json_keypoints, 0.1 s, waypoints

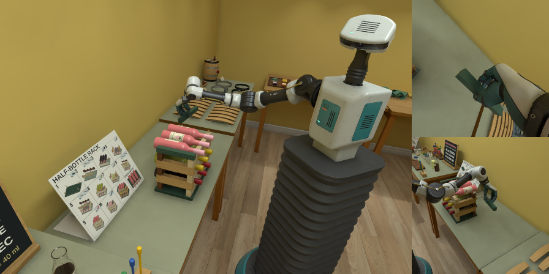R 377 -711 235, -36 -3 -93, 65 -73 -22, 18, tips 15 30 125, 21 64 126, 3 62 125, -12 60 122, -27 59 109. Base. Camera 908 654 902, -39 -78 -48, -91 41 7
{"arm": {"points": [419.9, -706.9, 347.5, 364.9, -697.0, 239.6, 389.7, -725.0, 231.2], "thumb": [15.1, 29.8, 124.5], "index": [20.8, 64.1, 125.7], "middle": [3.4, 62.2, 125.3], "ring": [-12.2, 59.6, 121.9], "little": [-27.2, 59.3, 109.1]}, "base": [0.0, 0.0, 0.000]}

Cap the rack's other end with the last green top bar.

{"arm": {"points": [419.6, -706.8, 347.9, 369.5, -702.6, 238.3, 385.3, -719.9, 233.0], "thumb": [14.9, 56.9, 114.5], "index": [20.2, 47.2, 119.8], "middle": [4.3, 54.5, 122.3], "ring": [-12.2, 55.2, 120.1], "little": [-27.2, 59.2, 109.1]}, "base": [28.9, 49.2, -0.071]}
